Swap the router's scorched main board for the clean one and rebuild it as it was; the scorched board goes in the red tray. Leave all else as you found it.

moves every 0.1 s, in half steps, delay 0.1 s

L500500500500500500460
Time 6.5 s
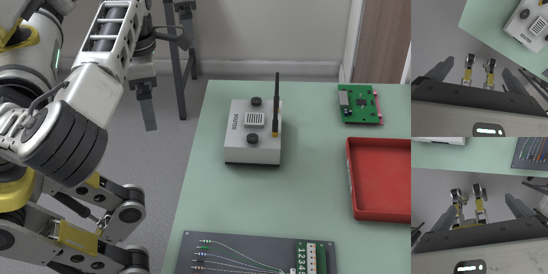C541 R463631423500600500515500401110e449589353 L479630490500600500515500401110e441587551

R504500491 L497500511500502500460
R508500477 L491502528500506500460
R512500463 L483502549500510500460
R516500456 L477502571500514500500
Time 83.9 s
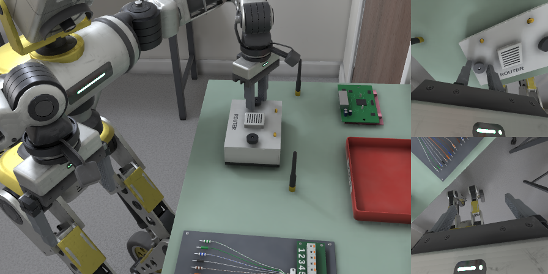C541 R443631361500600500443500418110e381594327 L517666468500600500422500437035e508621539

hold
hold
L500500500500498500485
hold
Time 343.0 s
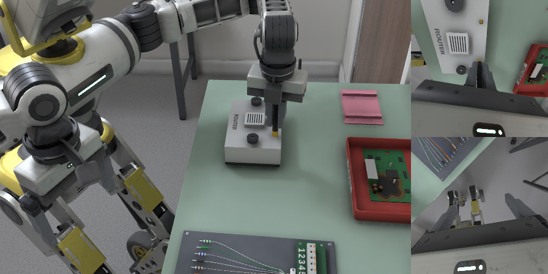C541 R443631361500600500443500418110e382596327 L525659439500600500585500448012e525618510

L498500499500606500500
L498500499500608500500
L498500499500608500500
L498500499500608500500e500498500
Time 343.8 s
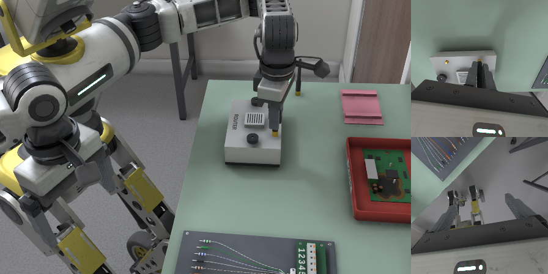C541 R443631361500600500443500418110e382596327 L525660439500600500452500412012e525619510

L498500501500600500500
L498500501500562500500
L498500501500522500500
hold
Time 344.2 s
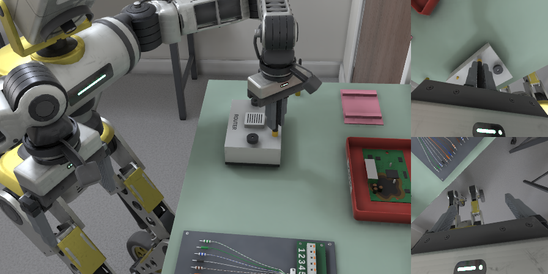C541 R443631361500600500443500418110e382596327 L525660439500600500412500453012e525621510

hold
L498500501500500500511
hold
hold
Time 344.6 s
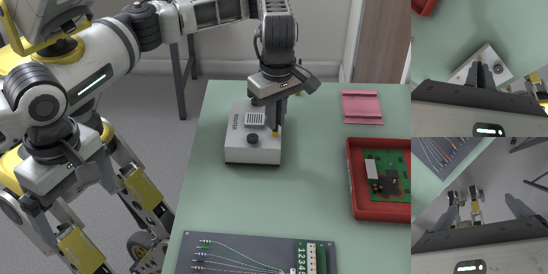C541 R443631361500600500443500418110e382596327 L525660439500600500411500454022e525621510

hold
L501500502500490500500
L501500502500454500500e499494502
L500500500500414500500
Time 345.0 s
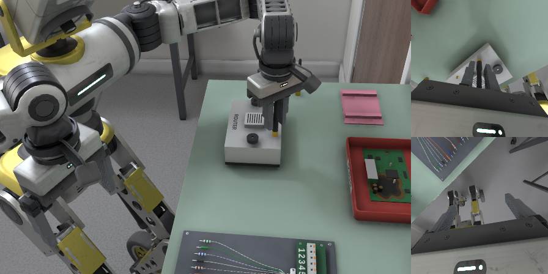C541 R443631361500600500443500418110e382596327 L525660439500600500415500447023e525621510

L501498498500396500500
L501500498500394500500
L500500500500394500500e499490502
L500500500500392500500
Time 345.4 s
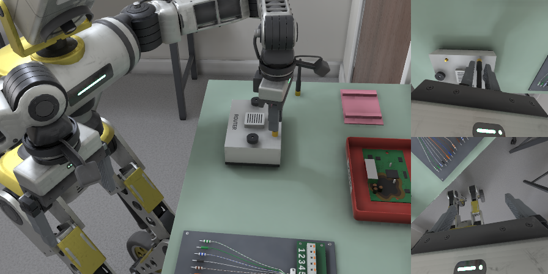C541 R443631361500600500443500418110e382596327 L525660439500600500476500403023e525620510

L500498500498392501500
L500500500498394501500
L500500500500394500500
L500500500500392500500
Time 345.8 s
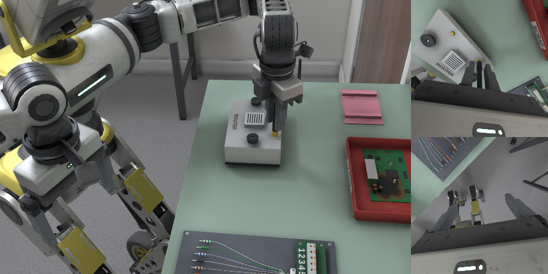C541 R443631361500600500443500418110e382596327 L525659439500600500562500422023e525619510

L500500500500392500500
L500500500500394500500e499492504
L500500500500394500500
L500500500500394500500
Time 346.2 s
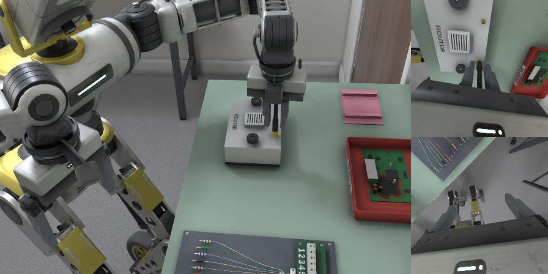C541 R443631361500600500443500418110e382596327 L525659439500600500598500482023e525618510

L500500500500392500500
L500498500500392500500
L499498498500394500500e499492504
L499500498498394501500
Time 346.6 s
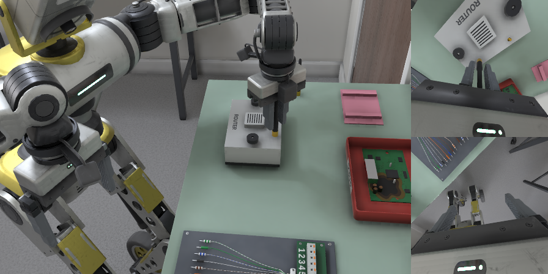C541 R443631361500600500443500418110e382596327 L525659439500600500574500567023e525617510

L500500500500392500500
L501500502500392500500
L500500500500394500500
L500500500500394500500e499490502
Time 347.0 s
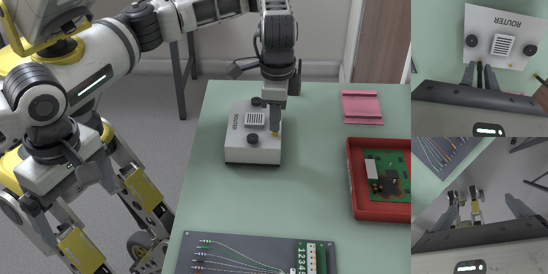C541 R443631361500600500443500418110e382596327 L525659439500600500512500599023e525616510

L500500500500394500500
L500500500500392500500
L499500498501392502500
L499500498501400502500
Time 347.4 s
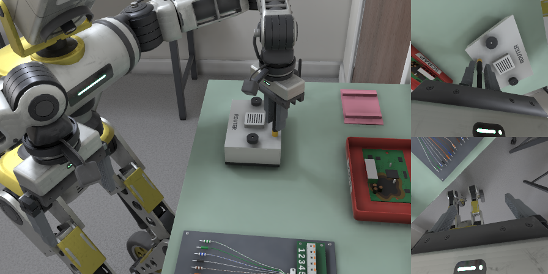C541 R443631361500600500443500418110e382596327 L525659439500600500428500570023e525615510

L500500500500438500500
hold
hold
hold
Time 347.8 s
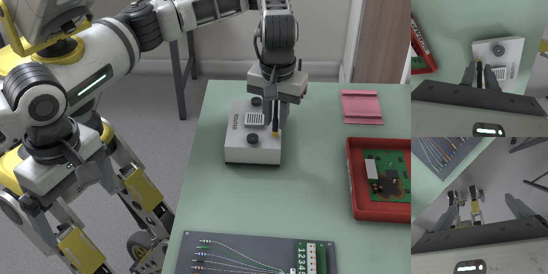C541 R443631361500600500443500418110e382596327 L525659439500600500412500548023e525615510

L500500500500500500486
hold
hold
L500500500500500500496
L500500500500524500500
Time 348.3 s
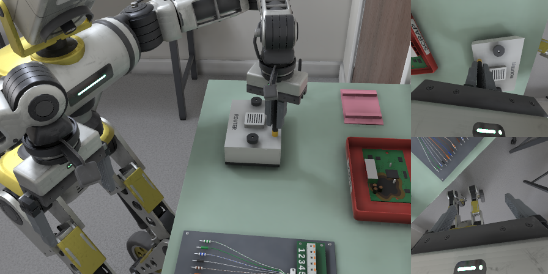C541 R443631361500600500443500418110e382596327 L525659439500600500412500548012e525615510

L500500500500568500496e499494498
L500500500500598500500
L500500500500606500500
L502500499500606500500
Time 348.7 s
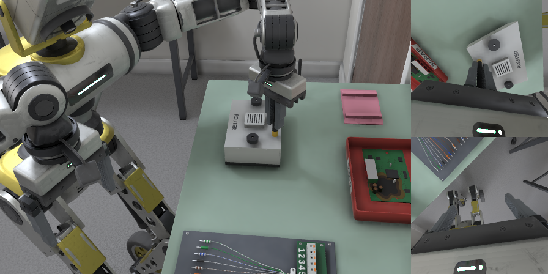C541 R443631361500600500443500418110e382596327 L525659439500600500449500586012e525615510

L502500499500606500500
L502500499500608500500
L501500498500608500500
L501500498500606500500e501502502
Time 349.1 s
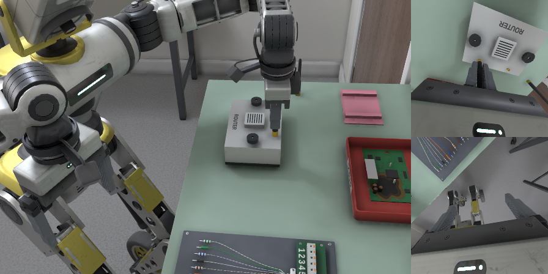C541 R443631361500600500443500418110e382596327 L525659439500600500518500598012e525616510

L501500498500606500500
L501500498500608500500
L501500498498608501500
L501500496498606501500e500500500
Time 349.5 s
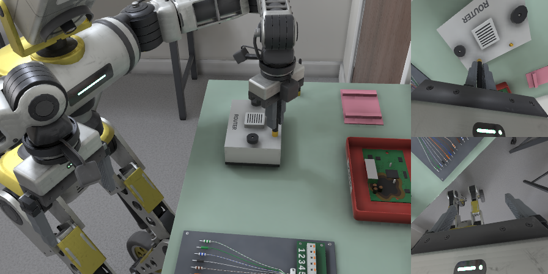C541 R443631361500600500443500418110e382596327 L525659440500600501584500554012e525617510

L501500496500606500500
L501500496498608501500
L499500496498608501500
L499500496498608501500
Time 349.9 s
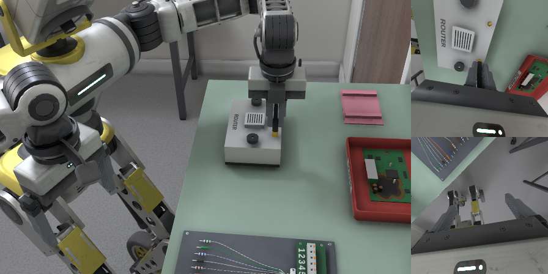C541 R443631361500600500443500418110e382596327 L525659439500600500594500467012e525618510

L499500496498608501500
L499500496498608501500e499496498
L497500497500606500500
L498500499500606500500
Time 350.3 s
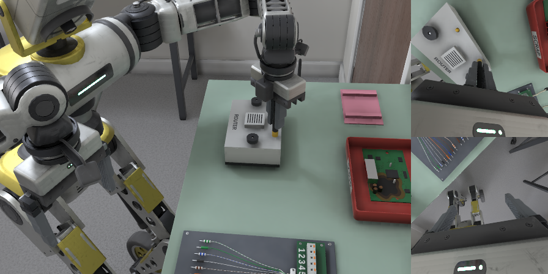C541 R443631361500600500443500418110e382596327 L525659439500600500549500413012e525618510

L498500499498608501500
L498500499500608500500
L498500499500608500500
L498500501500608500500
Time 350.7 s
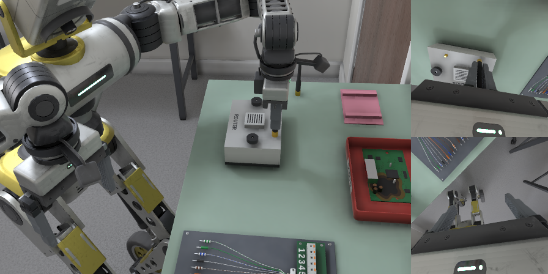C541 R443631361500600500443500418110e382596327 L525659439500600500461500408012e525620509

L498500501500606500500e499496498
L498500501500582500500
L498500501500540500500
hold
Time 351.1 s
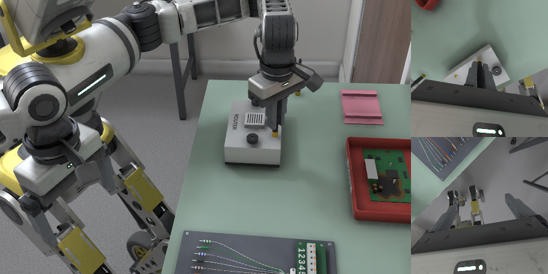C541 R443631361500600500443500418110e382596327 L525659439500600500414500449012e525620510

hold
L499500502500500500511
hold
hold
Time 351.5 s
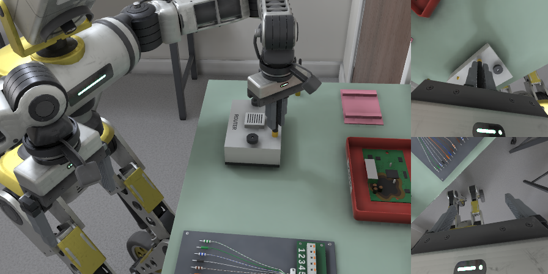C541 R443631361500600500443500418110e382596327 L525659439500600500411500454023e525620510

hold
L499500498500492500500
L500500500500454500500
L502500499500414500500
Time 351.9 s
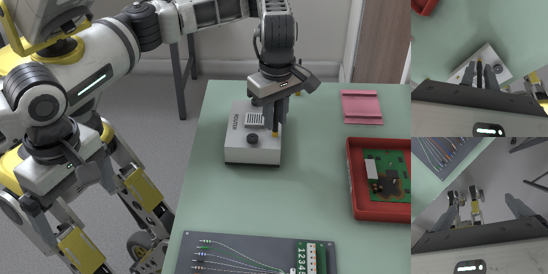C541 R443631361500600500443500418110e382596327 L525659439500600500412500452023e525620510

L502500499500396500500
L500500500500394500500
L500498500500394500500
L500498500500392500500e499492504
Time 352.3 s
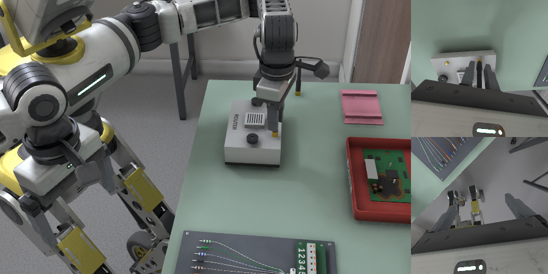C541 R443631361500600500443500418110e382596327 L525659439500600500476500403023e525620509

L500500500498392501500
L500500500498394501500
L500500500501394502500
L500500500501392502500
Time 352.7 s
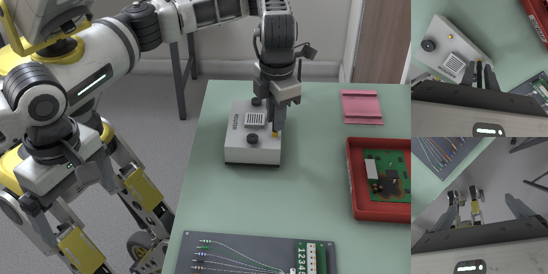C541 R443631361500600500443500418110e382596327 L525659439500600500545500411023e525619510

L500500500500392500500e499490502
L498500501500394500500
L498500501500394500500
L500500500500392500500
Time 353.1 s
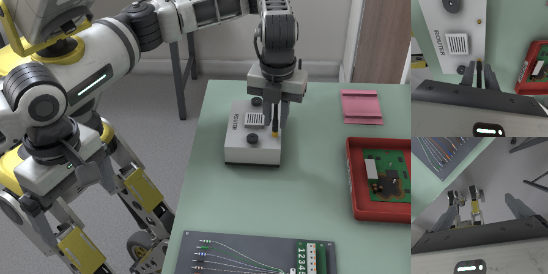C541 R443631361500600500443500418110e382596327 L525659439500600500596500472023e525617510

L502500499500392500500
L500500500500394500500
L500500500500394500500e499490502
L500500500500392500500
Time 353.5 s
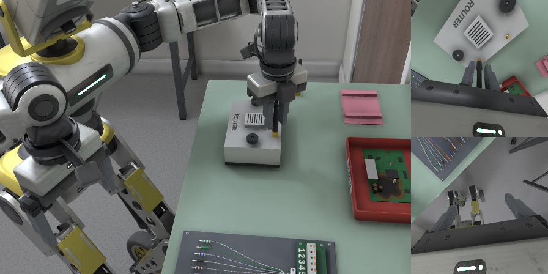C541 R443631361500600500443500418110e382596327 L525659439500600500581500559023e525616510

L500500500500392500500
L500500500500394500500
L500500500500394500500
L500500500500394500500
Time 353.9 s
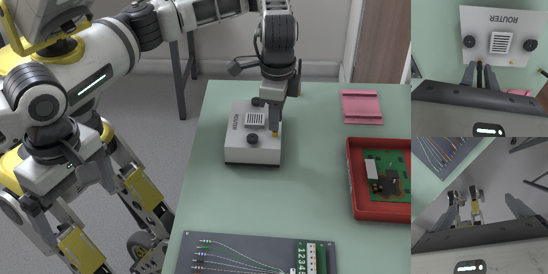C541 R443631361500600500443500418110e382596327 L525659439500600500522500597023e525616510

L500500500500392500500e499492502
L500500500500392500500
L500500500500394500500
L500500500501402502500
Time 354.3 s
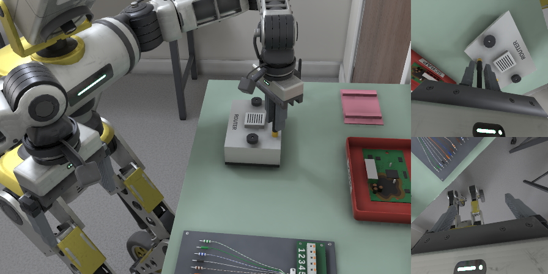C541 R443631361500600500443500418110e382596327 L525659439500600500444500583023e524615511

L500500500501438502500
L500500500500478500500
hold
hold
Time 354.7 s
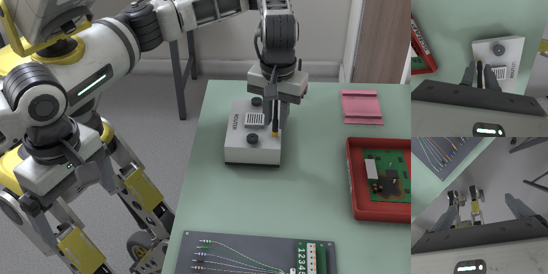C541 R443631361500600500443500418110e382596327 L525659439500600500412500548023e525615510

L500500500500500500486
hold
hold
L500500500500500500495
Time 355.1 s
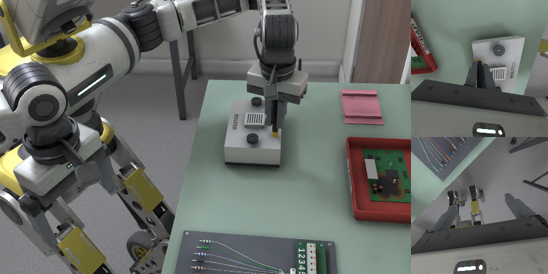C541 R443631361500600500443500418110e382596327 L525659439500600500412500548012e525615510

L500500500500508500500
L500500500500546500500
L500500500500586500504e500500500
L500500500500604500500
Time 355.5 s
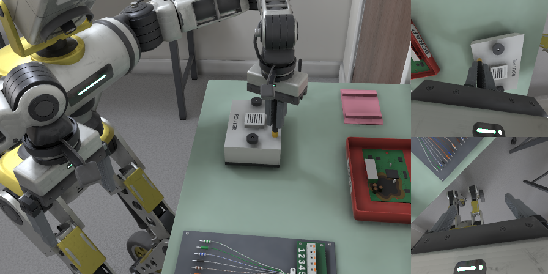C541 R443631361500600500443500418110e382596327 L525659439500600500420500560012e525615510

L500500500500606500500
L500500500500606500500
L500500500500608500500e500500500
L500500500500608500500
